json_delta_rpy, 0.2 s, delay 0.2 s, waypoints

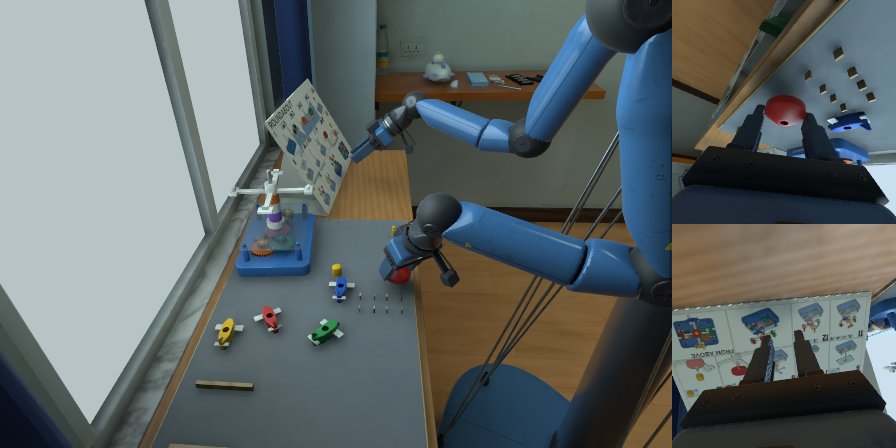R 646 -237 968, 68 33 -66, -44 90 0, 30. L 362 157 925, 41 -29 -87, 58 81 0, 53. Base. Camera 132 819 1502, 41 -73 -55, -88 -47 -4

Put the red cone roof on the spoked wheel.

{"right": {"position": {"x": 0.4, "y": 0.0, "z": -0.3}}, "left": {"position": {"x": 64.4, "y": 10.7, "z": 61.6}, "rotation": {"roll": 0.1, "pitch": 0.6, "yaw": 12.1}, "grip": 0.46}, "base": {"forward": 0.0, "left": 0.2, "turn_left": 0.0}}
